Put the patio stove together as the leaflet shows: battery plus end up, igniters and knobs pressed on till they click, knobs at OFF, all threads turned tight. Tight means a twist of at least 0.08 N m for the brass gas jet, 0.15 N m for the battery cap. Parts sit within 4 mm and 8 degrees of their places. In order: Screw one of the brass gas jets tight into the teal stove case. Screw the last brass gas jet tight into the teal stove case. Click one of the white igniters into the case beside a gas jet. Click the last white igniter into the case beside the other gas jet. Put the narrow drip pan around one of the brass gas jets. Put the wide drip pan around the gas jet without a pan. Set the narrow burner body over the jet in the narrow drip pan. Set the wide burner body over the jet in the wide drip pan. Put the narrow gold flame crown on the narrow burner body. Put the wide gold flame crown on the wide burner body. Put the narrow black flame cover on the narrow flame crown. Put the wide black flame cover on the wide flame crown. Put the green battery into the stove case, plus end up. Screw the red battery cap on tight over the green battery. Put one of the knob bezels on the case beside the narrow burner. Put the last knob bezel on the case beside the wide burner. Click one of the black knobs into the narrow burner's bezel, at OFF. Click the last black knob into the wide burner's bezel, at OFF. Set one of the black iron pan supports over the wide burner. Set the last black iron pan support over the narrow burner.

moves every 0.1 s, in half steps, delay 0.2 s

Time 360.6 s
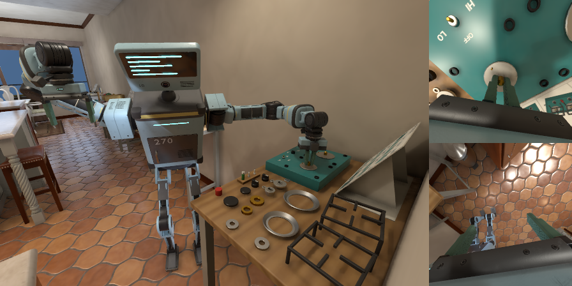C520 R380535413500600500402500481110e323507456 L613603454499600500596501471013e589552527

L500504502500612500500
L500504502500610500500
L500504502500610500500
L500504502500612500500
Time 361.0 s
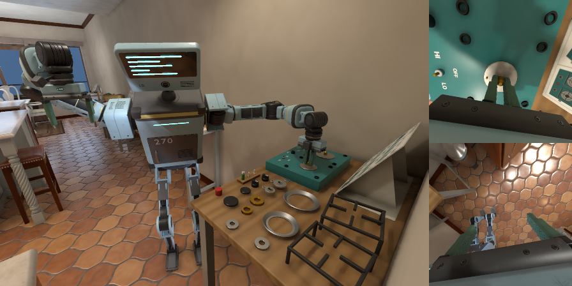C520 R380535413500600500402500481110e323507456 L613603454499600499552500415013e589552528

L500504502500612500500
L500504502500612500500
L500504502500608500500
L500504502498588500500
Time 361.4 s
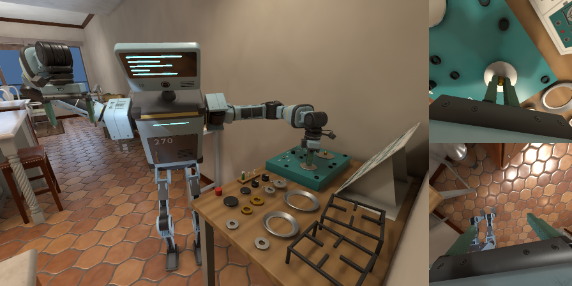C520 R380535413500600500402500481110e323507456 L613603454499600499472499404013e589552528

L500504502498564500500
L500504502500534500500
L500504500502512500500
hold
